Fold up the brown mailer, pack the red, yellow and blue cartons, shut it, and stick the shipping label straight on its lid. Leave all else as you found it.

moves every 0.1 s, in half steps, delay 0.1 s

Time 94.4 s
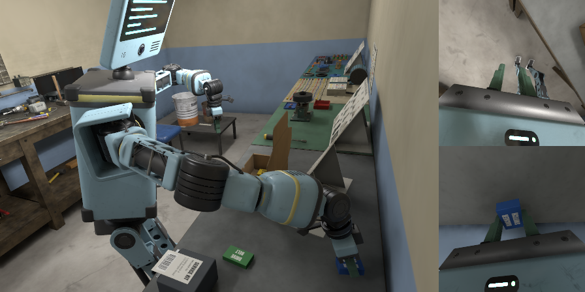C526 R566655384532595496509501600039e479572366 L484633575500600501520501402030e429569629

R425474573496474507500
R423480574496474507500
R423480574498476508500
R421480573498476508500
R423480574496476507500e493488496
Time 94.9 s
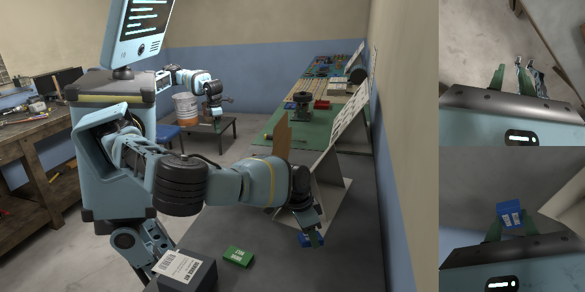C526 R546648403526596500486504599039e472570361 L484633575500600501520500402030e429569629

R423482574496476507500e498486499
R424482572498474508500e504488505
R424482572498474508500
R423478574497476505500
R423482574496476507500
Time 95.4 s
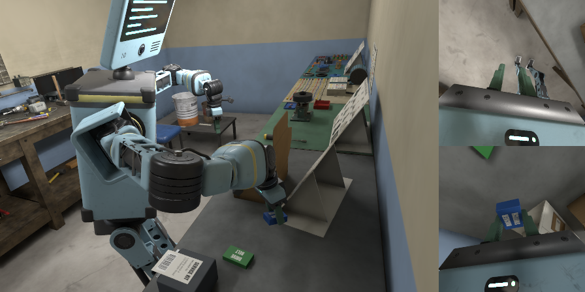C526 R527644421521598503465505594039e472567361 L484633575500600501520501402030e429569629

R424484575496474507500
R431484579498474508500e540478538
R442484584498474508500e554472555
R464486594496472507500e567472576
R485490601496470507500e572478593
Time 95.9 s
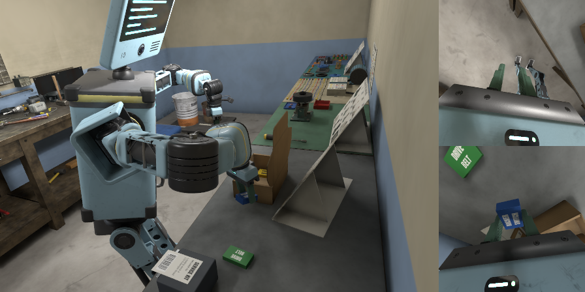C526 R507638445514599503442505581039e486561374 L484633574500600501520501402030e430569629

R512494603498472508500e565482598
R528500602498474508500
R537500598498476508500
R539500595497476505500
R541500596498476503500
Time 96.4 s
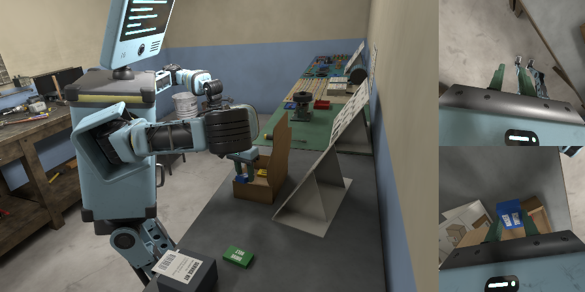C526 R513637473506600502423503564039e501559402 L484633575500600501520501402030e429569629

R541500596497478505500
R540500593497478505500
R536500584498480503500
R528500568499482502500
R522500551501486503500
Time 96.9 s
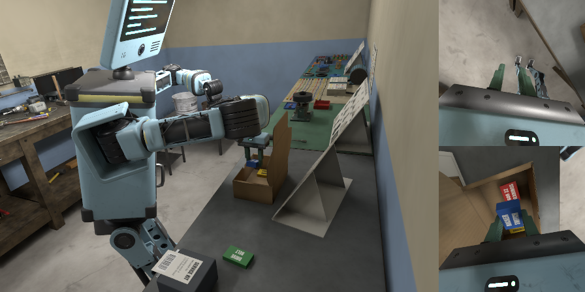C526 R522637495501600500412501548039e506562423 L484633575500600501520501402030e429569629

R512498527
hold
R501500498
hold
hold
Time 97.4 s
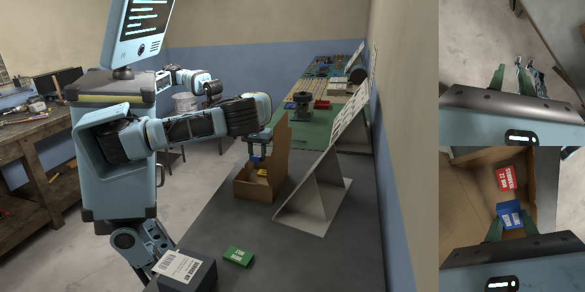C526 R525637502500600501410500543039e506564430 L484633575500600501520501402030e429569629

hold
R506530510500500500507e501510519
R512560520
R508576518
R504578509500500500500
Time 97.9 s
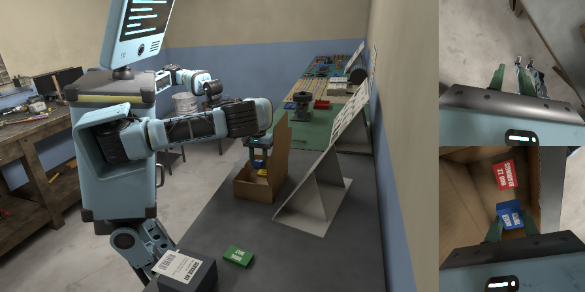C526 R527648505500600500410500543040e506570434 L484633575500600501520501402030e429569629

R500576500
R500570500
R499556502
R500540500500500500514
R500522500
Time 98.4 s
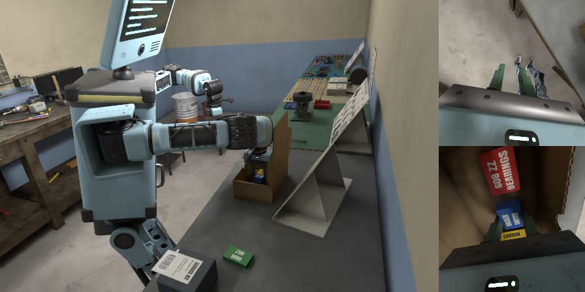C526 R527664505500600500410500543046e506580437 L484633575500600501520501402030e429569629

hold
hold
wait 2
R500464500
R501426498
R501402498
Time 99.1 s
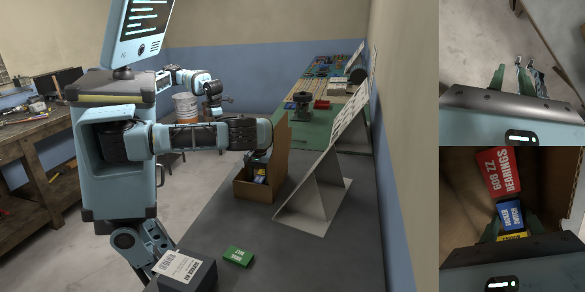C526 R527663505499600500410499543054e506579437 L484633575500600501520501402030e429569629

R499400497500500500500
R499396497503502499500
R498396495507504499500e497440469
R496398491513506501500e494444458
R495396488519508503500
